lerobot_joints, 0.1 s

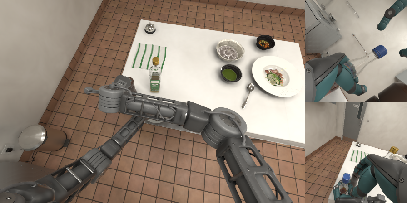R joints 63 -7 -86 87 23 -87 106, 461 226 207, 5 30 -95, 98 -18 0, 49, tips 15 15 124, 21 79 125, 4 78 125, -12 79 122. L joints 11 -2 -27 61 96 102 19, 506 291 82, 77 64 3, 64 -77 0, 3, tips 24 -12 125, 20 -29 98, 6 -31 92, -8 -30 90. Torso joints 539. Base. Head 11 69. Camera 215 11 778, 35 7 -93, 20 -98 0
{"right_j1.pos": 63.0, "right_j2.pos": -6.6, "right_j3.pos": -86.0, "right_j4.pos": 86.8, "right_j5.pos": 23.3, "right_j6.pos": -87.0, "right_j7.pos": 106.5, "right_grip.pos": 51, "right_thumb_x.pos": 14.5, "right_thumb_y.pos": 14.8, "right_thumb_z.pos": 123.9, "right_index_x.pos": 21.0, "right_index_y.pos": 78.6, "right_index_z.pos": 125.3, "right_middle_x.pos": 4.0, "right_middle_y.pos": 78.4, "right_middle_z.pos": 124.8, "right_ring_x.pos": -12.4, "right_ring_y.pos": 78.9, "right_ring_z.pos": 121.7, "left_j1.pos": 10.8, "left_j2.pos": -1.9, "left_j3.pos": -26.6, "left_j4.pos": 61.4, "left_j5.pos": 96.0, "left_j6.pos": 101.8, "left_j7.pos": 19.0, "left_grip.pos": 3, "left_thumb_x.pos": 23.8, "left_thumb_y.pos": -12.1, "left_thumb_z.pos": 125.1, "left_index_x.pos": 20.2, "left_index_y.pos": -28.9, "left_index_z.pos": 97.8, "left_middle_x.pos": 5.9, "left_middle_y.pos": -31.5, "left_middle_z.pos": 92.4, "left_ring_x.pos": -8.4, "left_ring_y.pos": -30.1, "left_ring_z.pos": 90.4, "t1.pos": 539.4, "forward.pos": 0.0, "left.pos": 0.0, "turn_left.pos": 0.0, "pan.pos": 11.4, "tilt.pos": 68.8}

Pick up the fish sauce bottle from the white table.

{"right_j1.pos": 62.7, "right_j2.pos": -8.1, "right_j3.pos": -86.2, "right_j4.pos": 84.3, "right_j5.pos": 23.0, "right_j6.pos": -86.0, "right_j7.pos": 106.2, "right_grip.pos": 41, "right_thumb_x.pos": 15.4, "right_thumb_y.pos": 19.2, "right_thumb_z.pos": 123.9, "right_index_x.pos": 21.0, "right_index_y.pos": 74.4, "right_index_z.pos": 125.3, "right_middle_x.pos": 4.0, "right_middle_y.pos": 75.0, "right_middle_z.pos": 124.8, "right_ring_x.pos": -12.4, "right_ring_y.pos": 74.8, "right_ring_z.pos": 121.7, "left_j1.pos": 10.6, "left_j2.pos": -2.1, "left_j3.pos": -26.7, "left_j4.pos": 60.6, "left_j5.pos": 96.0, "left_j6.pos": 102.0, "left_j7.pos": 19.7, "left_grip.pos": 0, "left_thumb_x.pos": 13.2, "left_thumb_y.pos": -16.4, "left_thumb_z.pos": 124.5, "left_index_x.pos": 20.2, "left_index_y.pos": -24.6, "left_index_z.pos": 93.7, "left_middle_x.pos": 6.0, "left_middle_y.pos": -28.6, "left_middle_z.pos": 85.6, "left_ring_x.pos": -9.1, "left_ring_y.pos": -25.5, "left_ring_z.pos": 80.8, "t1.pos": 539.0, "forward.pos": -0.1, "left.pos": 0.0, "turn_left.pos": 0.0, "pan.pos": 11.4, "tilt.pos": 68.8}
